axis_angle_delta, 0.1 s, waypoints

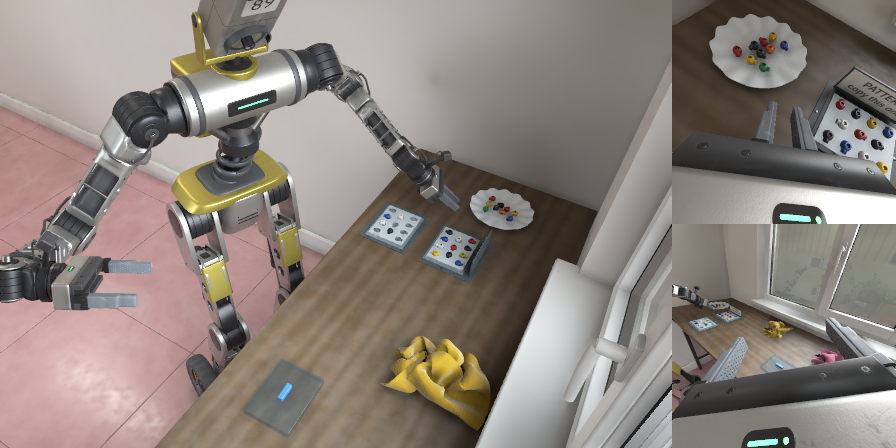R 355 -376 1095, 54 84 -7, 80 -48 36, 110. L 286 546 796, 55 54 -64, 69 -72 0, 21. Base. Camera 1053 -510 1821, -58 47 -67, 60 80 4

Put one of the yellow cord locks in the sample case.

right position: 0.0 0.0 0.0
left position: 3.7 6.2 0.0; rotation: 0.10 -0.16 0.98 5.2; gripper: 2.2
base: 0.0 0.0 0.0
